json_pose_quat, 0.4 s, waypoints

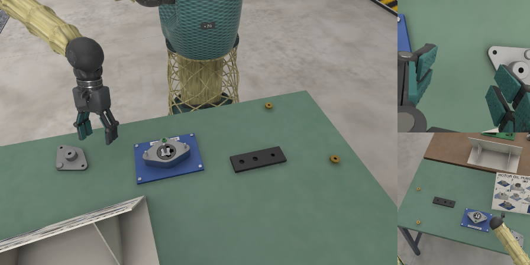R 692 -395 109, 38 -12 -92, -33 -94 -2, 74. Camera 1170 -133 664, -63 5 -78, 11 99 -2
{"arm": {"position": [0.692, -0.395, 0.109], "rotation": [0.027, 0.965, -0.166, 0.200], "gripper": 0.074}}

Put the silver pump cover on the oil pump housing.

{"arm": {"position": [0.700, -0.513, 0.086], "rotation": [-0.001, 0.945, -0.326, 0.019], "gripper": 0.085}}
